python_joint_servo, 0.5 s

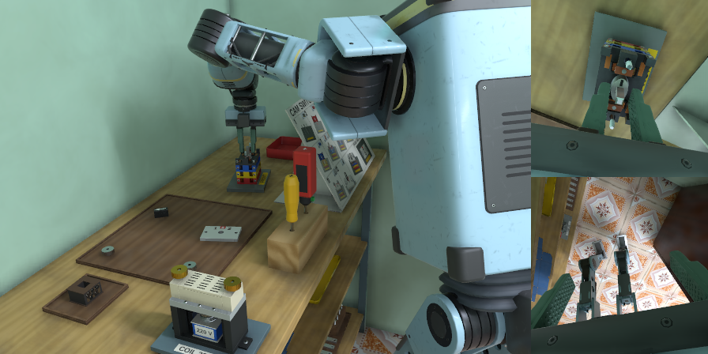R joints 101 37 -57 131 -76 116 -85, 330 -157 301, 0 0 -100, 0 -100 0, 110. L joints -52 137 44 79 111 -61 6, 561 379 111, 1 0 -100, -31 -95 -1, 23. Torso joints 458. Base. Camera -723 545 572, 91 -15 -39, -18 -98 -4
right.servo_j([1.768, 0.646, -0.987, 2.291, -1.333, 2.018, -1.480])
right.gripper.move(0.110)
left.servo_j([-0.901, 2.383, 0.771, 1.373, 1.941, -1.064, 0.110])
left.gripper.move(0.023)
torso.move(0.458)
base.move(0.000, 0.000, 0.000)

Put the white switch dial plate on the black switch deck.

right.servo_j([1.769, 0.644, -0.987, 2.292, -1.332, 2.018, -1.477])
left.servo_j([-0.723, 2.230, 0.711, 1.600, 1.873, -1.115, 0.175])
left.gripper.move(0.038)
